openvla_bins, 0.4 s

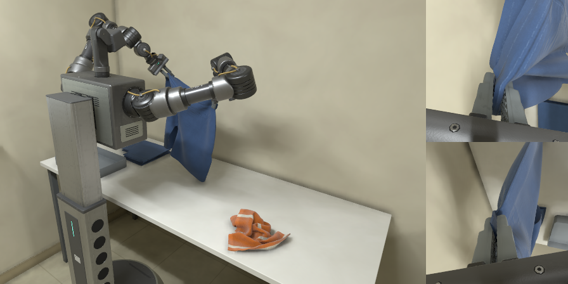R 7 -186 1561, -19 56 80, -53 63 -57, 3. L -230 -358 1673, 63 54 55, -59 80 -11, 11. Base. Camera 850, 4 -93 -36

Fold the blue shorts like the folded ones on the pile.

142 112 119 130 147 108 0 128 144 140 125 103 125 13 128 128 128
